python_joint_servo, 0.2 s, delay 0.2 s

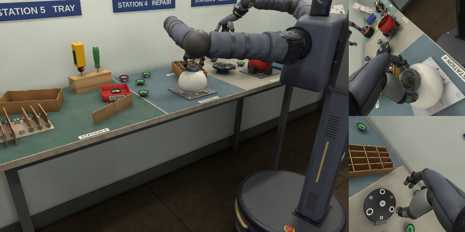R joints 107 42 -91 109 74 -76 61, 551 -119 191, 0 0 -100, 99 16 0, 57, tips 15 10 125, 24 83 126, 6 83 125, -10 40 66, -21 39 60. L joints 99 58 -95 93 130 -81 -74, 481 237 122, 0 0 -100, 28 96 0, 65, tips 15 -7 124, 24 -87 125, 6 -87 125, -10 -40 62, -21 -39 56. Torso joints 577. Base. Camera -340 1268 522, 60 -66 -45, -74 -67 1
right.servo_j([1.870, 0.728, -1.594, 1.909, 1.284, -1.333, 1.073])
right.gripper.move(0.057)
right.move_thumb(0.015, 0.010, 0.125)
right.move_index(0.024, 0.083, 0.126)
right.move_middle(0.006, 0.083, 0.125)
right.move_ring(-0.010, 0.040, 0.066)
right.move_little(-0.021, 0.039, 0.060)
left.servo_j([1.720, 1.014, -1.656, 1.630, 2.266, -1.407, -1.283])
left.gripper.move(0.065)
left.move_thumb(0.015, -0.007, 0.124)
left.move_index(0.024, -0.087, 0.125)
left.move_middle(0.006, -0.087, 0.125)
left.move_ring(-0.010, -0.040, 0.062)
left.move_little(-0.021, -0.039, 0.056)
torso.move(0.577)
base.move(0.000, 0.000, 0.000)

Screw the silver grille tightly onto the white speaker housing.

right.servo_j([1.862, 0.730, -1.599, 1.912, 1.275, -1.326, 1.076])
right.gripper.move(0.058)
right.move_thumb(0.015, 0.011, 0.125)
left.servo_j([1.774, 1.206, -1.702, 1.931, 1.943, -1.017, -0.482])
left.gripper.move(0.066)
left.move_thumb(0.015, -0.006, 0.124)
left.move_index(0.024, -0.086, 0.125)
left.move_middle(0.006, -0.086, 0.125)
left.move_ring(-0.010, -0.041, 0.066)
left.move_little(-0.021, -0.039, 0.059)
torso.move(0.581)
